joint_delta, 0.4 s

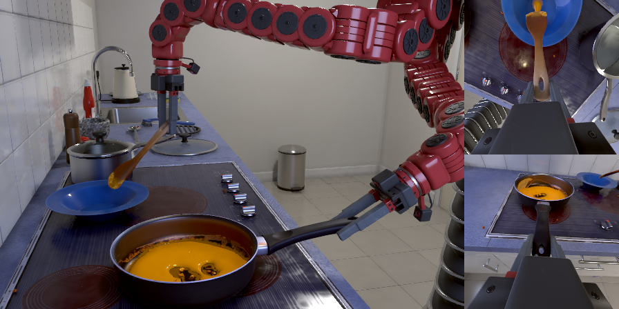R joints -85 21 -15 4 -71 -23 86, 130 529 978, 62 58 -53, 68 -73 0, 33. L joints 70 33 -30 3 6 -35 70, 622 430 1090, 1 5 -100, 99 -17 0, 29. Torso joints 783. Camera -96 1245 1315, 52 -81 -26, -84 -54 0

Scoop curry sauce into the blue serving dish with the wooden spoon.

R501500499501499500499495 L500500499500500500501471
